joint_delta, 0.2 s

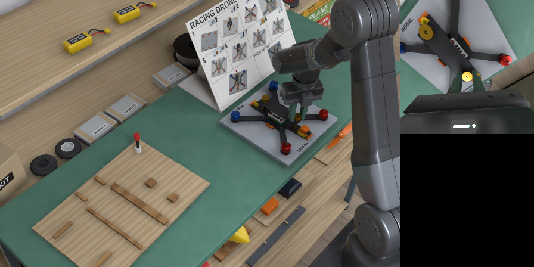R joints 24 42 90 0 48 8, 477 -257 929, 0 0 -100, -54 -84 0, 22. Torso joints 497. Base. Camera -73 733 2004, 47 -50 -73, -72 -70 1

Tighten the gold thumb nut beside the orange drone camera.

R500499501500500657478 B500500500
